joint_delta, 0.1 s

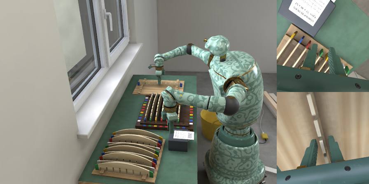R joints 117 69 -107 95 -117 97 7, 538 -426 45, 1 0 -100, -20 -98 0, 25. L joints 138 67 -113 91 141 -118 73, 534 438 165, -1 1 -100, -20 98 1, 25. Torso joints 164. Base. Camera 654 1621 1001, 3 -89 -45, -100 0 -6

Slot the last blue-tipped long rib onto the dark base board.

R501500500499500501498475
